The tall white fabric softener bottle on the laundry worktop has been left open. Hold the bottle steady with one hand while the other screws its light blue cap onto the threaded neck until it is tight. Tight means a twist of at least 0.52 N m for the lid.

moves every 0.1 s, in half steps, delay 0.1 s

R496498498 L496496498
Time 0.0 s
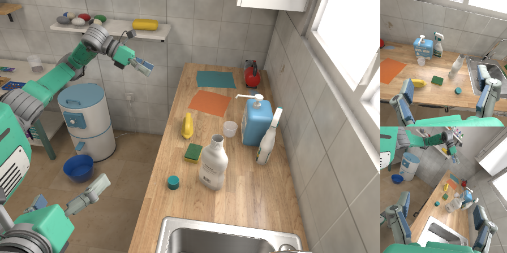C541 R452595317505533594591460509116e389570207 L471607454588547488506466406116e372633503

B501503502
B503511506
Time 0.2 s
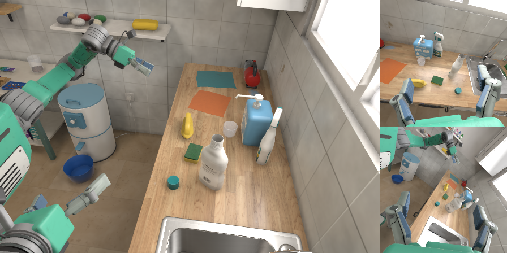C541 R452596318505533594591460509116e389570207 L470607454588547489506466406116e372633504

B506522512
B509534518
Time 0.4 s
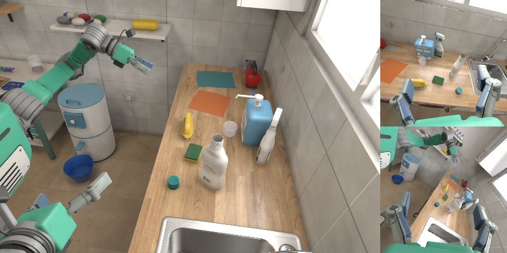C541 R454596320503532595591460510116e393570211 L470606457588547490507467406116e371633507

B511544524
B513553529
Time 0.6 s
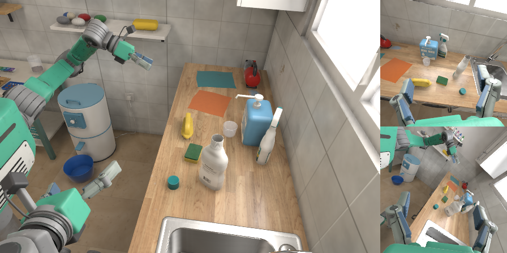C541 R458596332500532595591460513116e401570222 L469606469588547493511467406116e368634516

B515560533
B516564536
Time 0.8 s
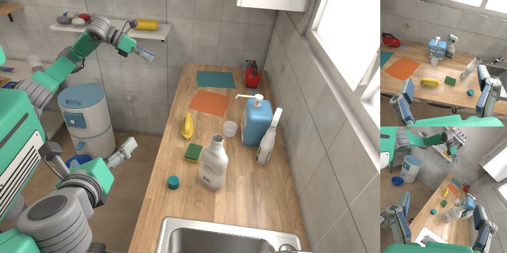C541 R463596351496532594590460518116e411569237 L468607489588547497515466407116e364634528

B516566538
B516567538
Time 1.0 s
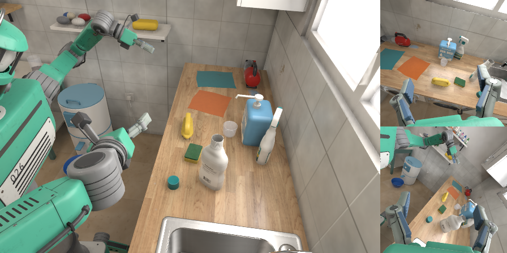C541 R467596371490533594589460523116e422570253 L465607509588547502520466408116e359634542

B516566537
B516563535
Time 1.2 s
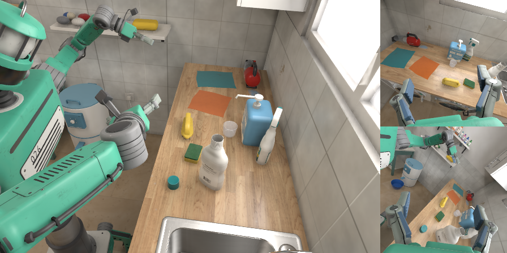C541 R470596390485533593588460527116e431570269 L461607528588547506525466409116e354633556

B515558533
B513551529
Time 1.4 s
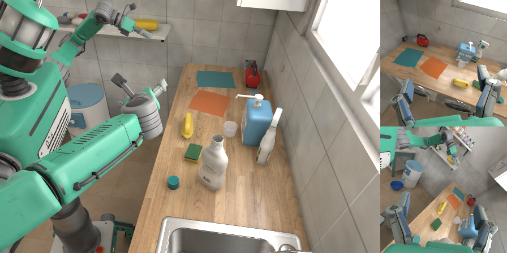C541 R473596408481533593586460532116e439570285 L456607545588547511529466411116e348633567

R498496490 B510542524
B508532518
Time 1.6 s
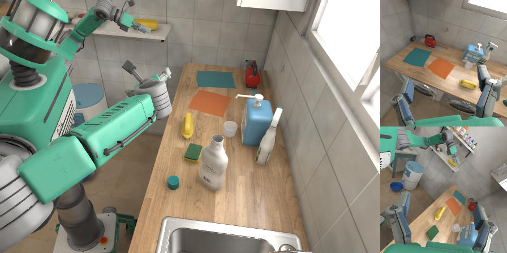C541 R473596422478533592585461535116e444570296 L452608558587547514532465412116e344633576

B506521512
hold
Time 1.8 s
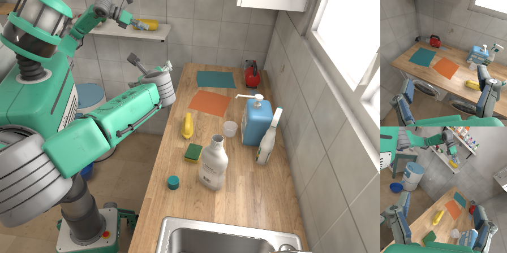C541 R474595429476533591584460537116e447571302 L449607565587547515534465413116e342632581

hold
L500492486
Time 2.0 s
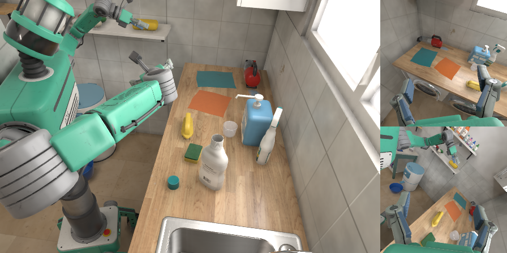C541 R474595429476533591584460537116e447571302 L450607565587547516534466413116e342632581

hold
hold
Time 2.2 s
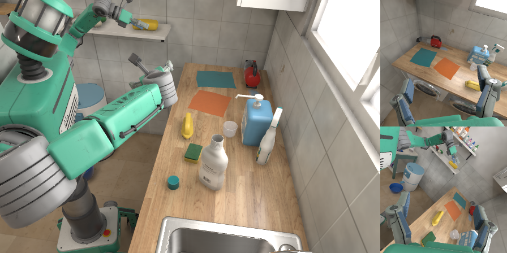C541 R474595426476532592584460536116e447571302 L450606562587547516534466412116e342632581

hold
hold
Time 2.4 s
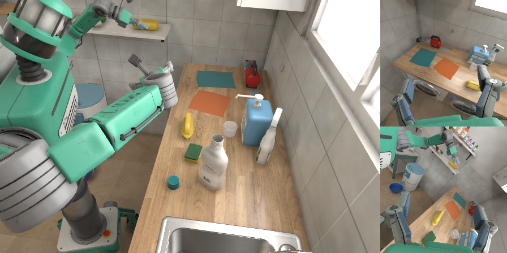C541 R474595427476532591584460536116e447570303 L450607563587547516534466412116e341633581

hold
hold
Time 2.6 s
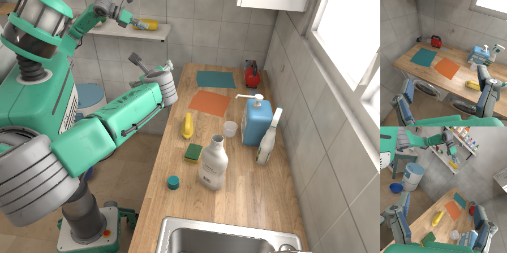C541 R474595429476533591584460537116e447570304 L450607564587547516534466413116e341633581

hold
hold
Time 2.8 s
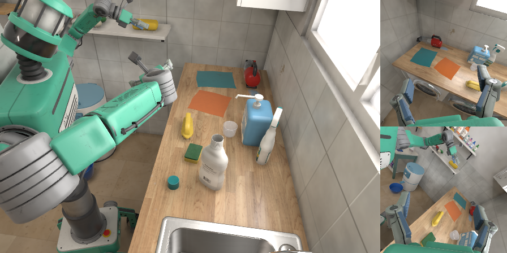C541 R474595429476533591584460537116e447570304 L450607564587547516534466413116e341633581

R500508492488496488469 L510498490502504500492 B500500500
R502520490474492474500 L522502482502508498500
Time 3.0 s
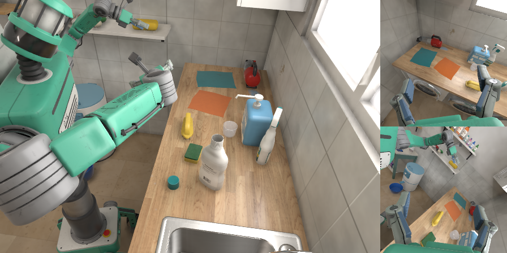C541 R474596428476536590583459538116e447569304 L451607563587547515533466412116e341633581

R504534490470486460500 L536512470502514498500
R506550488474478452500 L546520456504520496500
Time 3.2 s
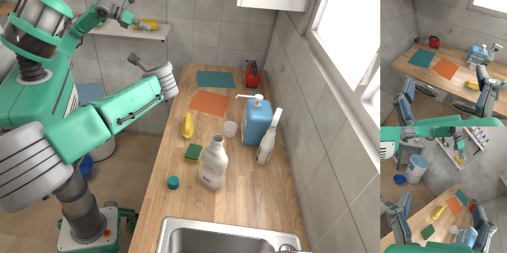C541 R475600427478549584575453547097e444564308 L454608561588546511529466410108e342631581

R510566480478470448500 L562530434506522496500
R514578474480466448500 L576540414506524494500
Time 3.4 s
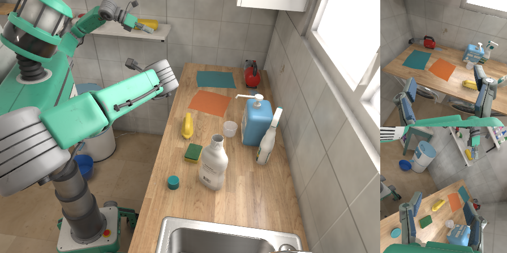C541 R476606426479559578560445558085e444562311 L460612556589545505522468408108e345628582

R516584470480462450500 L584548402506526494500
R516584472482460452500 L586552396506526492500
